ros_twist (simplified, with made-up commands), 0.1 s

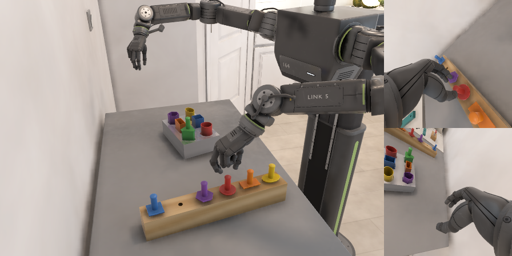R 541 -452 240, 0 0 -100, 70 72 0, 48, tips 13 9 105, 20 70 106, 5 70 105, -8 34 55, -18 33 50. L 541 208 140, 0 0 -100, -97 24 0, 29, tips 12 -19 105, 20 -60 105, 5 -60 105, -8 -34 55, -18 -32 50. Base. Camera 900 760 610, -38 -79 -47, -89 45 -4

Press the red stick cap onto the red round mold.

right_twist: {linear: {x: 0.000, y: 0.000, z: 0.000}, angular: {x: 0.00, y: 0.00, z: 0.00}}
right_gripper: {position: 0.048}
right_thumb: {thumb_x: 0.000, thumb_y: 0.000, thumb_z: 0.000}
right_index: {index_x: 0.000, index_y: 0.000, index_z: 0.000}
right_middle: {middle_x: 0.000, middle_y: 0.000, middle_z: 0.000}
right_ring: {ring_x: 0.000, ring_y: 0.000, ring_z: 0.000}
right_little: {little_x: 0.000, little_y: 0.000, little_z: 0.000}
left_twist: {linear: {x: 0.000, y: 0.000, z: 0.000}, angular: {x: 0.00, y: 0.00, z: 0.00}}
left_gripper: {position: 0.028}
left_thumb: {thumb_x: 0.000, thumb_y: 0.000, thumb_z: 0.000}
left_index: {index_x: 0.000, index_y: 0.000, index_z: 0.000}
left_middle: {middle_x: 0.000, middle_y: 0.000, middle_z: 0.000}
left_ring: {ring_x: 0.000, ring_y: 0.000, ring_z: 0.000}
left_little: {little_x: 0.000, little_y: 0.000, little_z: 0.000}
cmd_vel: {linear: {x: 0.000, y: 0.000}, angular: {z: 0.00}}
